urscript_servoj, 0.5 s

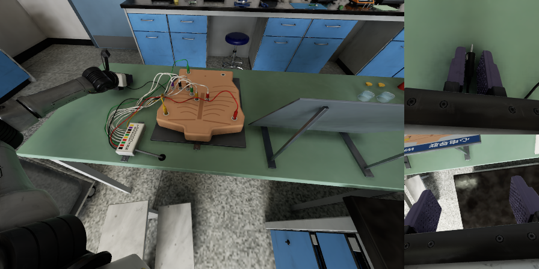R joints 127 41 -82 50 -80 108 -14, 584 -397 399, 37 21 -91, 50 -87 0, 94. L joints 114 90 -120 89 -125 30 42, 534 701 22, 81 31 -50, 36 -93 0, 19. Torso joints 92. Camera 219 39 429, 47 31 -83, 55 -84 0
servoj([2.2170, 0.7120, -1.4368, 0.8769, -1.3891, 1.8873, -0.2378]) # right
rq_move(0) # right
servoj([1.9886, 1.5688, -2.1029, 1.5474, -2.1898, 0.5240, 0.7351]) # left
rq_move(203) # left
set_torso([0.092])

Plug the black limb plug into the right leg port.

servoj([2.2179, 0.7114, -1.4372, 0.8741, -1.3898, 1.8883, -0.2401]) # right
servoj([1.9881, 1.5681, -2.1010, 1.5479, -2.1846, 0.5292, 0.7315]) # left
rq_move(254) # left
